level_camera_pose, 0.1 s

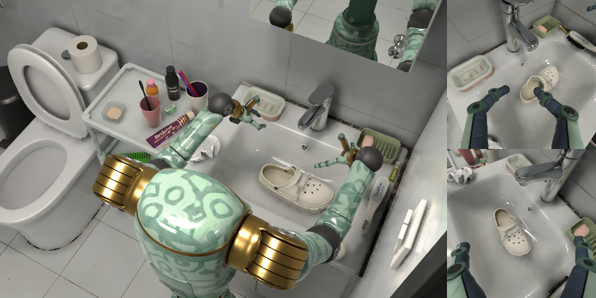R 288 1181 761, -31 76 58, 84 -6 53, 83, tips 0 -63 88, 0 62 89. L 88 1159 866, 65 72 24, 35 0 -94, 28, tips 0 20 97, 0 -19 97. Camera 2164, -1 83 55, 100 2 0
R572795440469576558584494553083t500500500i500500500 L522790466565572524535500406028t500500500i500500500

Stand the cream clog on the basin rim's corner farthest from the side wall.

R572802438467580550582498557083i500501499 L524798467563573527539500408029i500499500
